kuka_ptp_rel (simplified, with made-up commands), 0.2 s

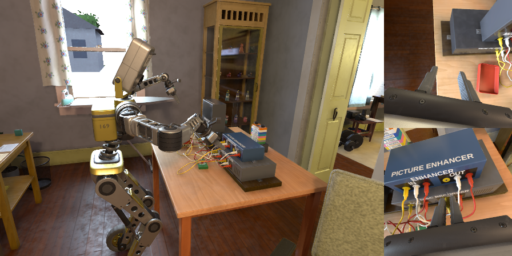R joints 94 72 -95 127 -130 65 66, 490 -278 951, 70 -1 -71, -2 -100 -1, 10. L joints 124 82 -102 102 -83 80 3, 460 407 1052, 48 -15 -87, -31 -95 0, 45. Torso joints 351. Base. Camera -33 -1261 1409, 33 89 -31, 94 -34 2

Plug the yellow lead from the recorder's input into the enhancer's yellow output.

R: PTP_REL {A1 -1.97, A2 -2.28, A3 -0.40, A4 -4.40, A5 -1.75, A6 -2.58, A7 -0.03}
R: GRIP(7.9)
